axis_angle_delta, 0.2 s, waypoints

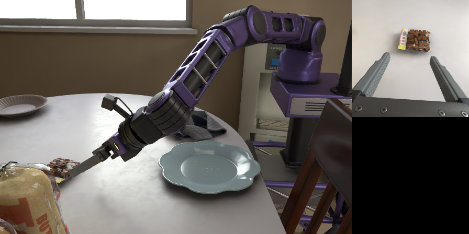R 602 516 65, 78 -19 -60, -24 -97 -1, 80. Camera 348 1127 438, 8 -92 -38, -100 -9 0

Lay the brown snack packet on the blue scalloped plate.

position: 3.8 -2.1 -0.2; rotation: 0.03 -0.31 0.95 1.6
